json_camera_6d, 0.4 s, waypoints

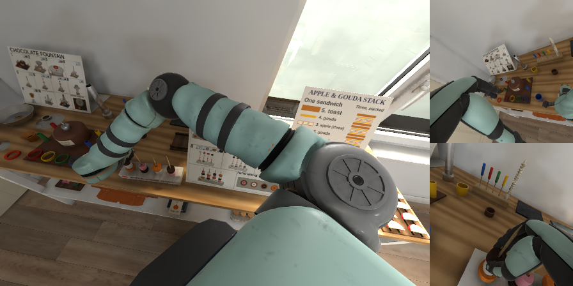R -361 70 575, -37 50 78, 30 -73 61, 19, tips 13 22 104, 18 53 105, 3 55 105. L -349 -50 125, -7 63 78, 62 63 -46, 81, tips 13 10 103, 18 -89 104, 3 -90 105. Base. Head -39 47. Camera 608, 7 -63 -78
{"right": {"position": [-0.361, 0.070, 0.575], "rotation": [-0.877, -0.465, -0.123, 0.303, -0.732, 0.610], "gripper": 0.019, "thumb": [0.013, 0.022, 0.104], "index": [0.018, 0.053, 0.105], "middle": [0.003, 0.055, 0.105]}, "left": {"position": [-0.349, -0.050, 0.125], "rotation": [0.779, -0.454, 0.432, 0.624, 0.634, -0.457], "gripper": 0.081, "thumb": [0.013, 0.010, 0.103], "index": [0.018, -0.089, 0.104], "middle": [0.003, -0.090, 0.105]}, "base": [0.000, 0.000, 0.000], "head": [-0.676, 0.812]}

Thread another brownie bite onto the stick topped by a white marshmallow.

{"right": {"position": [-0.361, 0.071, 0.576], "rotation": [-0.876, -0.466, -0.123, 0.303, -0.732, 0.610], "gripper": 0.005, "thumb": [0.013, 0.025, 0.103], "index": [0.018, 0.051, 0.104], "middle": [0.003, 0.053, 0.104]}, "left": {"position": [-0.349, -0.050, 0.126], "rotation": [0.779, -0.454, 0.433, 0.624, 0.634, -0.457], "gripper": 0.081, "thumb": [0.013, 0.010, 0.103], "index": [0.018, -0.089, 0.104], "middle": [0.003, -0.090, 0.105]}, "base": [0.000, 0.000, 0.000], "head": [-0.677, 0.812]}
